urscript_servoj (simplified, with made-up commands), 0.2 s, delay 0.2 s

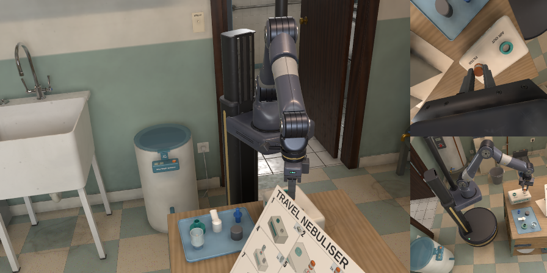R joints 32 47 70 0 62 -80, 510 -284 149, 0 0 -100, -74 68 0, 21. Torso joints 530. Base. Camera 1190 -926 834, -78 42 -47, 51 86 -7
servoj([0.5634, 0.8232, 1.2283, -0.0009, 1.0870, -1.3906])
rq_move(207)
set_torso([0.530])
set_base([0.000, 0.000, 0.0000])

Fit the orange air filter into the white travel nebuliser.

servoj([0.5108, 0.8501, 1.2098, -0.0013, 1.0793, -1.3814])
rq_move(215)
set_base([0.000, 0.000, 0.0005])
